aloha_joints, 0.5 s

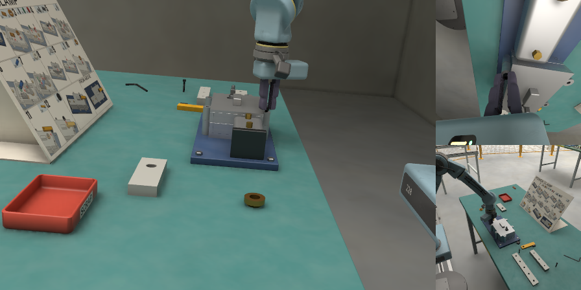R joints -1 26 -15 115 -2 47 35, 494 -82 91, 0 0 -100, 92 39 0, 8. Torso joints 506. Base. Camera 571 902 317, 1 -95 -31, -100 -4 8
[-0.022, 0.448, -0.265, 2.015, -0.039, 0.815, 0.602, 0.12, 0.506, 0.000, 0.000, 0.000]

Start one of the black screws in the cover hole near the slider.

[-0.260, 0.506, -0.598, 2.012, 0.187, 0.866, 1.535, 0.00, 0.506, 0.000, 0.000, 0.000]
